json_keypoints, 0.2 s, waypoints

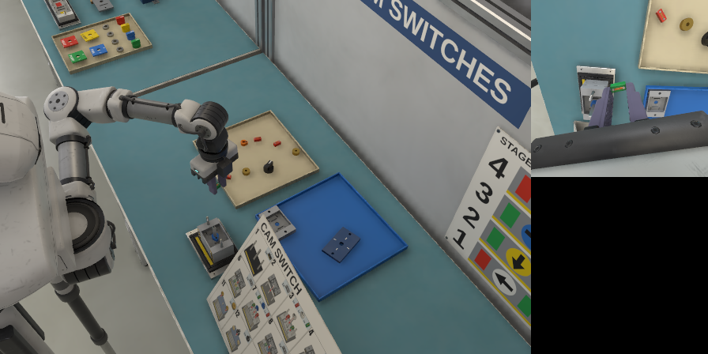R 564 141 139, 0 0 -100, 89 46 0, 21. Base. Camera 402 -658 1153, 22 60 -77, 94 -34 0
{"arm": {"points": [564.2, 140.6, 258.7, 545.9, 131.2, 138.7, 582.5, 149.9, 138.7]}, "base": [0.0, 0.0, 0.000]}

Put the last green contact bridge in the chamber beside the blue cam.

{"arm": {"points": [528.0, 70.3, 248.7, 509.0, 65.2, 128.8, 545.5, 72.6, 128.5]}, "base": [-0.2, 0.2, -0.001]}
